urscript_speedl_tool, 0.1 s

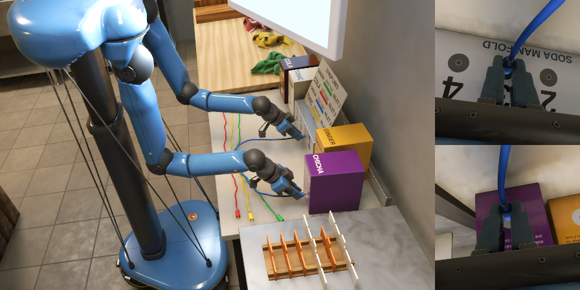R 160 998 903, 62 78 1, -2 0 100, 14. L 214 997 1218, 64 77 6, -9 0 100, 14. Base. Camera 1838, -8 64 77, 99 12 0

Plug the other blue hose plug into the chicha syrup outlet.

speedl(in_tool([-0.009, -0.004, 0.007, -0.02, -0.06, -0.02]), a=5) # right
rq_move(255) # right
speedl(in_tool([-0.030, 0.002, 0.024, 0.02, -0.05, -0.01]), a=5) # left
rq_move(254) # left
set_base([0.000, 0.000, 0.00])
